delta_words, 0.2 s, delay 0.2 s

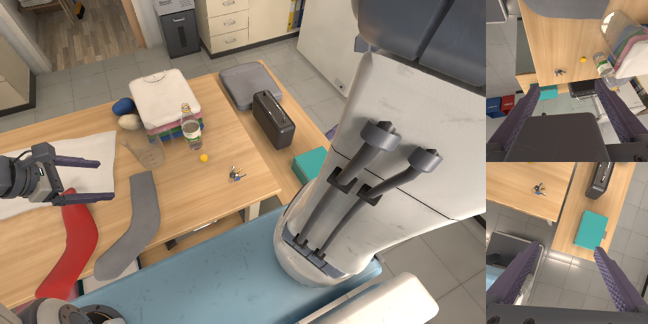R 210 374 341, -15 94 32, 79 -8 61, 80. L -324 496 278, 41 80 43, -54 -16 83, 80. Camera 1661, 0 83 55, 100 0 0

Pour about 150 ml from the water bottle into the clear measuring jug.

R right 0 tipaway 0 L right 54 down 75 away 87 tipnear 1 cw 27 tipleft 29
